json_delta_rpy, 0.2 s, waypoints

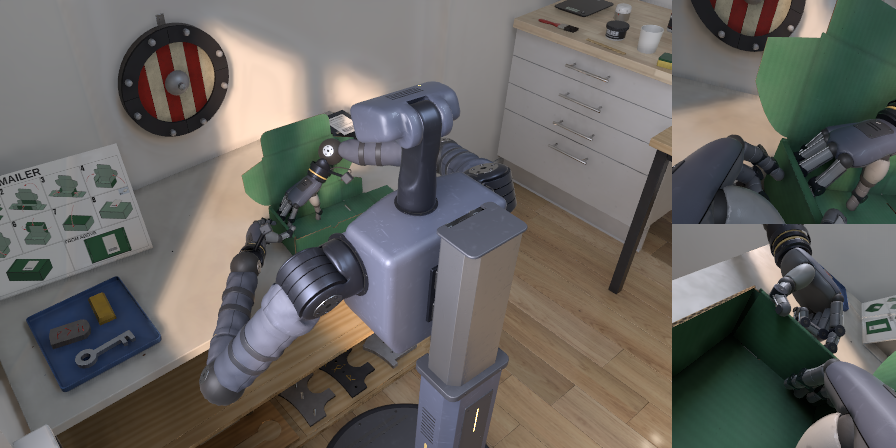R 571 -58 20, 1 9 -100, -2 100 9, 96, tips 15 -8 122, 21 105 124, 4 105 126, -12 107 121, -28 104 102. L 535 32 55, 12 -87 -49, -98 -5 -17, 34, tips 53 -17 115, 15 -88 125, 6 -44 74, -10 -40 66, -21 -39 60. Base. Camera -621 634 1143, 64 -43 -64, -58 -81 -3

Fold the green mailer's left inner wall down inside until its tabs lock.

{"right": {"position": {"x": 0.0, "y": 8.4, "z": -2.8}, "rotation": {"roll": 1.8, "pitch": 0.9, "yaw": 0.5}, "thumb": {"thumb_x": 4.1, "thumb_y": 0.1, "thumb_z": 0.5}, "index": {"index_x": 0.1, "index_y": -0.1, "index_z": -0.3}, "middle": {"middle_x": 0.6, "middle_y": 30.0, "middle_z": -13.0}, "ring": {"ring_x": -0.1, "ring_y": 0.1, "ring_z": 0.0}, "little": {"little_x": -0.4, "little_y": 0.3, "little_z": -0.5}}, "left": {"position": {"x": -5.8, "y": -12.0, "z": -27.6}, "rotation": {"roll": 2.6, "pitch": -1.1, "yaw": -1.6}, "grip": 0.43, "thumb": {"thumb_x": -56.1, "thumb_y": 13.2, "thumb_z": 3.1}, "index": {"index_x": 2.7, "index_y": 12.0, "index_z": 0.6}, "middle": {"middle_x": 0.0, "middle_y": 0.0, "middle_z": -0.7}, "ring": {"ring_x": -0.1, "ring_y": 0.1, "ring_z": -0.2}, "little": {"little_x": 0.3, "little_y": 0.1, "little_z": 0.1}}}
